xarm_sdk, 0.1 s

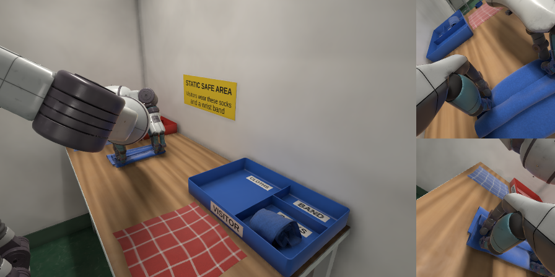R 506 22 31, 0 13 -99, 0 99 13, 4, tips 21 46 153, 30 70 154, 6 70 154. L 674 31 33, 0 7 -100, 1 100 7, 6, tips 21 -45 153, 30 -71 155, 6 -70 155. Base. Camera 282 -935 477, 55 75 -36, 81 -59 1
right.set_servo_cartesian([506.4, 22.2, 31.3, 172.8, -0.1, 179.9])
right.set_gripper_position(30)
right.move_thumb(21.3, 45.6, 152.9)
right.move_index(29.8, 70.2, 154.3)
right.move_middle(5.9, 70.1, 154.1)
left.set_servo_cartesian([673.8, 30.9, 33.0, 176.1, -0.2, 179.6])
left.set_gripper_position(42)
left.move_thumb(21.2, -44.6, 153.3)
left.move_index(29.9, -71.1, 154.6)
left.move_middle(5.9, -70.5, 154.5)
base.move(0.0, 0.0, 0.0)

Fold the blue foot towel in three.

right.set_servo_cartesian([506.6, 22.0, 30.2, 172.8, -0.1, 179.9])
right.set_gripper_position(23)
right.move_thumb(21.3, 47.6, 152.9)
right.move_index(29.8, 70.5, 153.9)
right.move_middle(5.9, 70.9, 154.5)
left.set_servo_cartesian([674.1, 31.1, 31.5, 176.0, -0.2, 179.6])
left.set_gripper_position(54)
left.move_thumb(22.2, -44.6, 153.3)
left.move_index(29.9, -72.1, 155.7)
left.move_middle(5.7, -71.6, 155.1)
base.move(0.0, 0.1, 0.0)
